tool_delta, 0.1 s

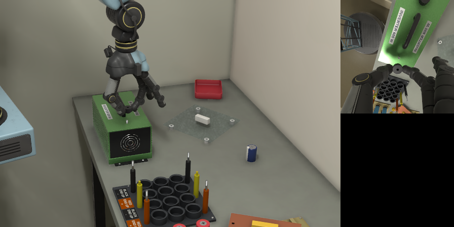R -108 749 1443, 1 100 0, 81 -1 59, 21, tips 0 -23 175, 30 98 175, 0 22 177, -30 98 175. Base. Camera 922, 1 47 88, 100 -2 0

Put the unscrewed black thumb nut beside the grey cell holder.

R455481495500500503485t500509497i500500500m500489496r500500500 B500500500
